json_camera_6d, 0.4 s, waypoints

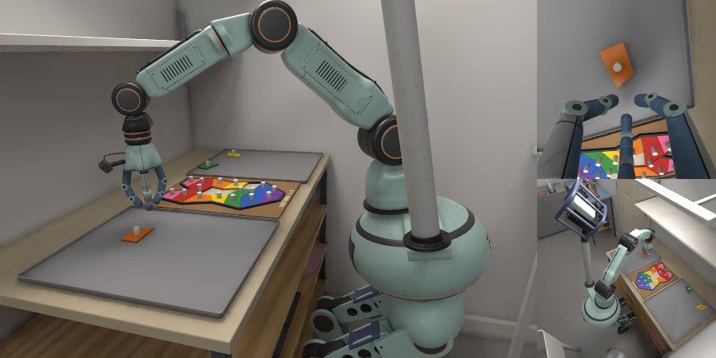R -296 56 893, 3 94 33, -37 -30 88, 27, tips 0 -22 146, 19 10 146, -19 11 146. Base. Camera 404, -4 -94 -33
{"arm": {"position": [-0.296, 0.056, 0.893], "rotation": [-0.927, 0.152, -0.342, -0.373, -0.297, 0.879], "gripper": 0.027, "thumb": [0.000, -0.022, 0.146], "index": [0.019, 0.010, 0.146], "middle": [-0.019, 0.011, 0.146]}, "base": [0.000, 0.000, 0.000]}

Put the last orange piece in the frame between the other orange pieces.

{"arm": {"position": [-0.315, 0.081, 0.849], "rotation": [-0.993, 0.068, -0.098, -0.115, -0.313, 0.943], "gripper": 0.027, "thumb": [0.000, -0.022, 0.146], "index": [0.019, 0.011, 0.146], "middle": [-0.019, 0.011, 0.146]}, "base": [0.000, 0.000, 0.000]}
